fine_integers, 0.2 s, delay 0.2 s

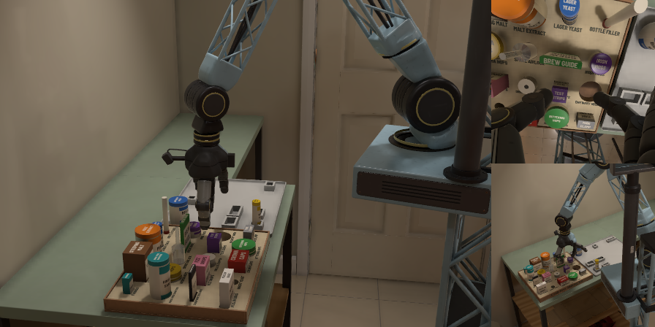R 500 317 114, 3 -1 -100, 35 -94 2, 60, tips 0 -42 175, 30 118 163, 0 41 178, -30 120 160. Camera -118 1474 717, 38 -86 -34, -91 -40 -1
50003,31742,11392,30750,5507,507,5951,0,-4211,17537,3034,11752,16327,0,4070,17806,-3034,12043,16017

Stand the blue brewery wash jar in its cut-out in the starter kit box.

58183,25414,11959,29366,11084,229,6114,0,-4309,17539,3034,12318,15873,0,4139,17813,-3034,12478,15710
